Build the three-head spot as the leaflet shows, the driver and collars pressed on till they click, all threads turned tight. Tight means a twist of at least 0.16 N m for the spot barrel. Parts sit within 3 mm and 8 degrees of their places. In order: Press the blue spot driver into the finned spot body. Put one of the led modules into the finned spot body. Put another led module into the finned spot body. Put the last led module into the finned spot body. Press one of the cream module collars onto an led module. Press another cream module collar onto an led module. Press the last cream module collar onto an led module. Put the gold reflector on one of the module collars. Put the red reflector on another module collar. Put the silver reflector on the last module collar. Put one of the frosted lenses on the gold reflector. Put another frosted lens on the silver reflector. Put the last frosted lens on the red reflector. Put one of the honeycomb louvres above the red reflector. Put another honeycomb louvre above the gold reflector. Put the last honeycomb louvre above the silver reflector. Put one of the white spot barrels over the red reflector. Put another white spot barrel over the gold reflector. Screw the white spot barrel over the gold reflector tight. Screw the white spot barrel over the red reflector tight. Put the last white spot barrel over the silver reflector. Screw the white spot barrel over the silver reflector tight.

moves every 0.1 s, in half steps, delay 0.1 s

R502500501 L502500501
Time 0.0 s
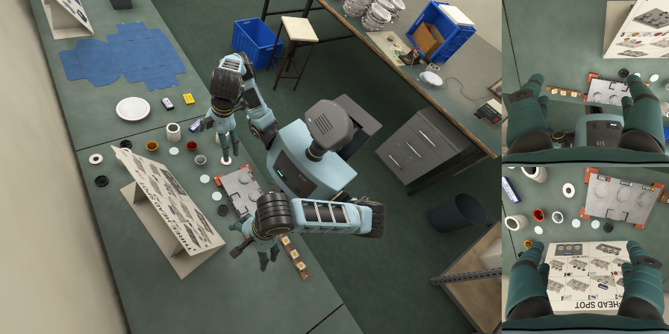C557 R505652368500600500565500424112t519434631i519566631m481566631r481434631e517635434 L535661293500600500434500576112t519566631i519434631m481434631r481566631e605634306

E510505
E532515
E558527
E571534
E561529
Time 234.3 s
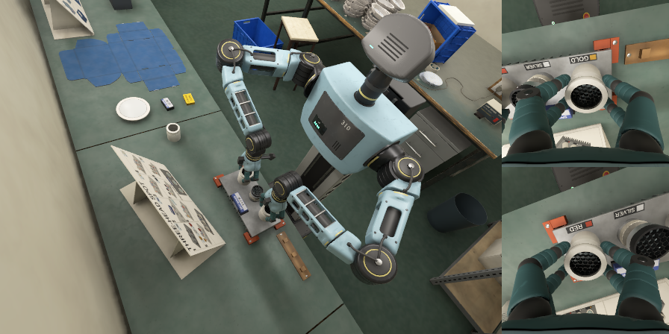C557 R539712376500600500524500403040t519472631i519528631m481530631r481471631e509630440 L561712338500600500537500407042t518531631i519472631m481472631r481531631e608643279

R502500501500564500500e499498497 L501500503500566500500
R502500501500604500500 L501500503500604500500t500490498
R501500503500628500500 L501498503497626501500e490482501
R501500503500634500500 L501498503497634501500
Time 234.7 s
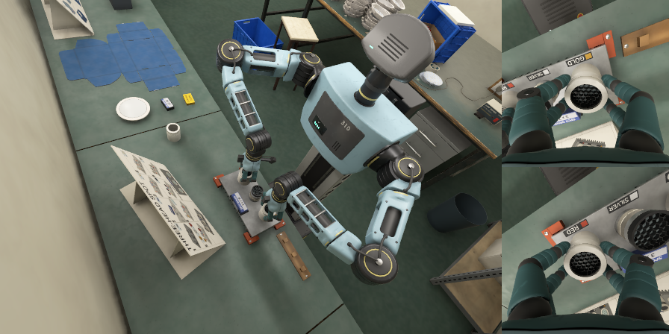C557 R539712376500600500496500400039t519472631i519528631m481529631r481471631e509630440 L561712338500600500509500400041t519529630i519472631m481473631r481530631e608643279

R501500503500636500500 L501500503497636501500
R501500503500636500500 L501500503500636500500e490476501
R501500503500636500500 L501500503500636500500
R501500503500636500500 L499498502500636500500
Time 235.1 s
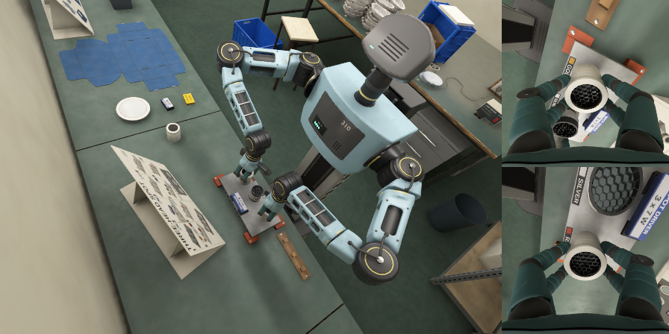C557 R539712375500600500427500432039t519472631i519528631m481529631r481471631e509632441 L561712338500600500437500422041t519529630i519472631m481473631r481530631e607640279

R501500503500636500500 L501498503499636502500
R501500503500636500500 L501500503499636502500
R502500504500636500500 L500500504499638502500
R502500504500636500500 L500500504499638502500e487480506
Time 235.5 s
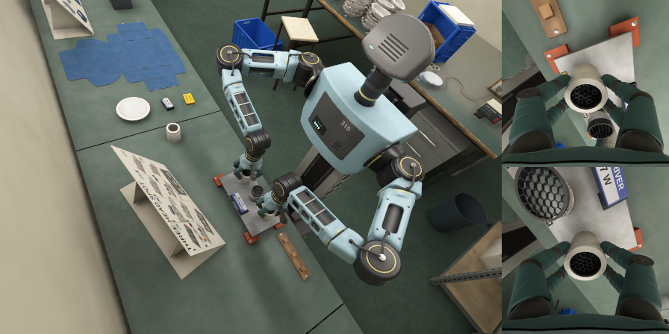C557 R538712375500600500400500494039t519472631i519528631m481529631r481471631e509635443 L561712337500600501402500480041t519529630i519472631m481473631r481530631e606636279

R502500504500636500500 L500498504499636502500
R502500504500636500500e501512505 L500498504499636502500
R502500504500636500500 L500498504499636502500
R503500502500636500500 L500500504500636500500
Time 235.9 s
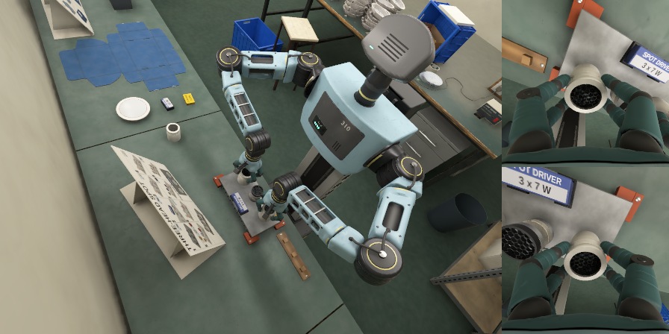C557 R538712375500600500432500573039t519472631i519528631m481529631r481471631e510638444 L561712337500600500423500563041t519529630i519472631m481472631r481529631e605633280

R503500502500636500500 L500500504500636500500
R503500502500636500500 L500498504500636500500
R503500502500636500500 L501498505502636501500
R503500502500636500500 L501500505502636501500t499491498i501517496m501516496r501487497e492486502
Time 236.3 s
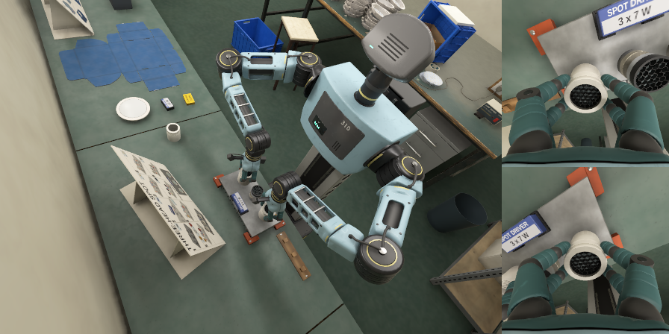C557 R538712376500600500504500600039t519472631i519528631m481529631r481471631e510641445 L561712337501600500490501600040t519528630i519472631m481472631r481529631e604631280

R503500502500636500500e503516502 L501500505502636501500
R503500502500636500500 L501500505500636500500
R503500502500636500500 L501498505500636500500
R502500501500636500500 L501500505500636500500
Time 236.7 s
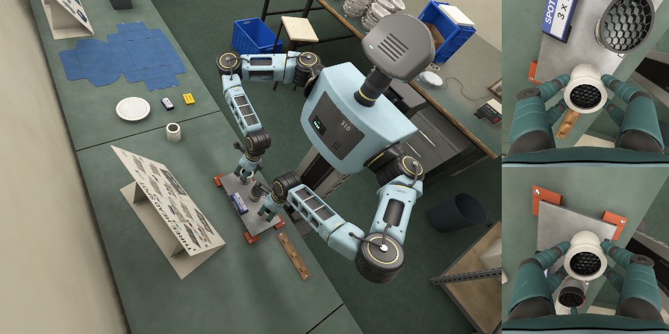C557 R538712376500600500566500575039t519472631i519528631m481529631r481471631e511644446 L561712337500600500556500583040t519529630i519472631m481472631r481529631e603628281

R502500501500636500500 L502500504500636500500
R502500501500636500500 L502500504500636500500e491482507
R502500501500636500500 L502500504500636500500
R502500501500636500500e506518501 L502500504500636500500
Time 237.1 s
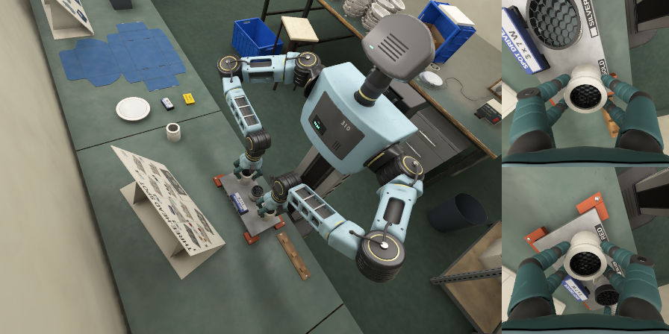C557 R539712376500600500600500496039t519472631i519528631m481529631r481471631e512648447 L561712337500600499600500510040t519529630i519472631m481472631r481529631e602626281

R502500501500636500500 L502500504500636500500
R502500501500612500500 L502500504498614499500
R502500501500570500500 L502498504498572499500i501516496m501516496r501486497
hold
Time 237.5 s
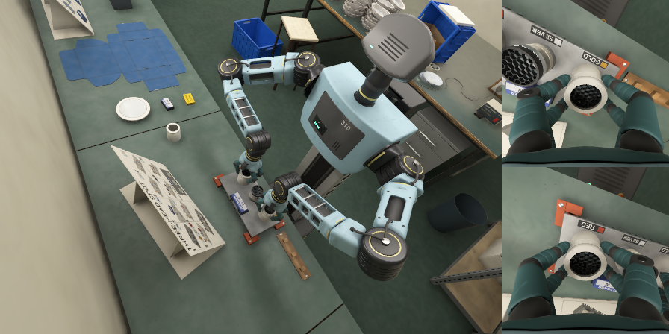C557 R539712376500600500575500434039t519472631i519528631m481529631r481471631e513652447 L561712337499600500583501445040t519529630i519472631m481472631r481530631e601624282

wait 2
Li501515496m501515496r501486497
Rt500507498i500488497m500488497r500512497 Lt499493499i501512497m501512497r501489498
Rt500502499i500496499m500496499r500504499 Lt500498499i500504499m500504499r500496499
Rt500499500i500501500m500501500r500499500 Lt500501500i500499500m500499500r500501500
Rt500497500i500503500m500503500r500497500 Lt500503500i500497500m500497500r500503500
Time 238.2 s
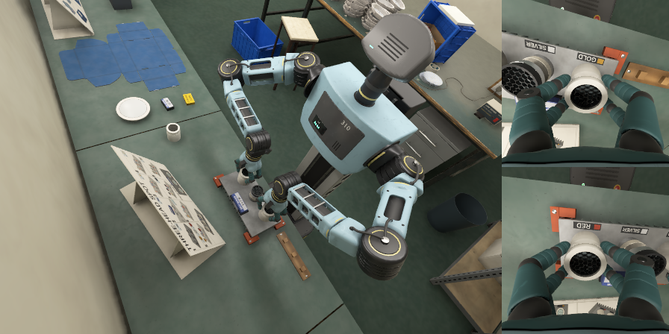C557 R539712376500600500559500419041t519472630i519529631m481530631r481470631e513652447 L561712338500600500569500428042t519530630i519472631m481472631r481531631e601623282

Rt500497500i500503500m500503500r500497500 Lm500497500
Li500498500
R502498501499494502500 L502500501500492500500
R502498501499456502500t500499500i500502500 L502500501500456500500
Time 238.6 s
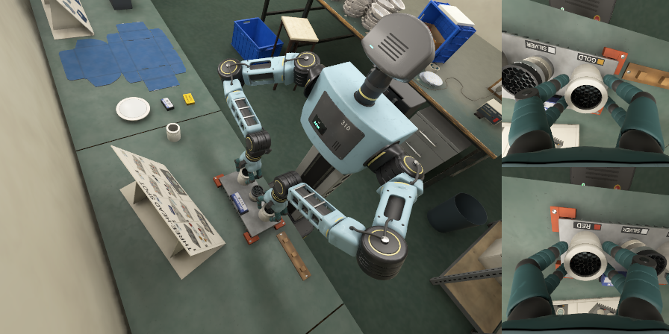C557 R539712376500600500559500419046t519469630i519531631m481532631r481468631e513652447 L561712338500600500569500428046t519532630i519470631m481469631r481533631e601623282

R502498501500412500500 L502500501500412500500
R502500501500378500500 L502500501500378500500
R502500501500366500500e491474495 L502500501502364501500r500499500
R502500501500362500500t499499500 L502500501502362501500
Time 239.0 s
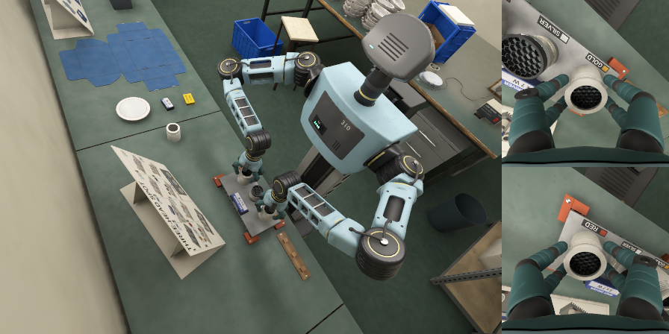C557 R539712376500600500590500457049t519468630i519533631m481533631r481468631e513651447 L561712338500600499595500469047t519532630i519469631m481469631r481533631e601625282

R502498501500360500500 L502498501502362501500e503510499
R502498501500360500500 L502500501500360500500
R502498501499360502500 L503498499500360500500m500501500
R502498501499362502500 L502498501500360500500
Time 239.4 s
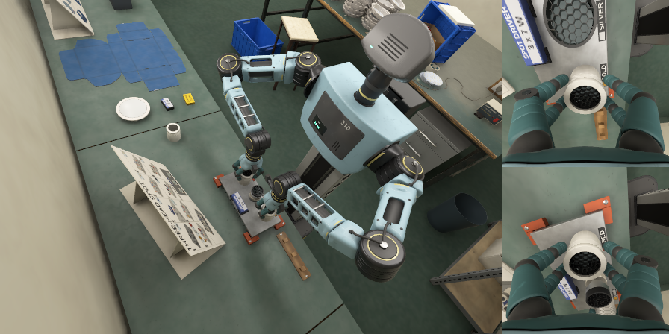C557 R539712376500600500594500535049t518467630i519533631m481533631r481467631e511647446 L561712338500600500588500547047t519532630i519469631m481468631r481533631e602627281

R502500501500362500500e494478494 L502498501500362500500m500502500
R502500501500362500500 L502500501500362500500
R502500501500368500500 L502500501500368500500e505508496
R502498501500404500500 L503500502500404500500m500503500
